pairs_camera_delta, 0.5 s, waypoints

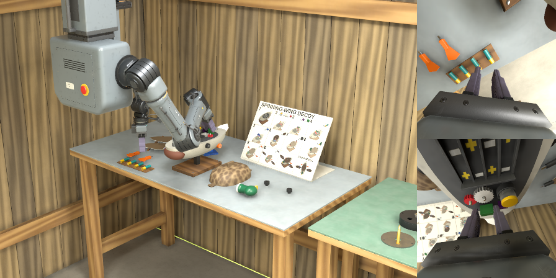R 6 -52 3006, 38 65 66, -74 -22 63, 33. L -309 42 2966, 1 94 34, 10 33 -94, 27. Base. Camera 1941, -1 -94 -34

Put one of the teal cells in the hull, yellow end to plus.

R: position x=-1 y=+2 z=+0 rotation rx=-0.2 ry=+0.0 rz=-0.1 | L: position x=+3 y=+5 z=+1 rotation rx=-0.3 ry=-19.9 rz=-7.5 grip=+40 | base forward=+0 left=+0 turn_left=+0.0
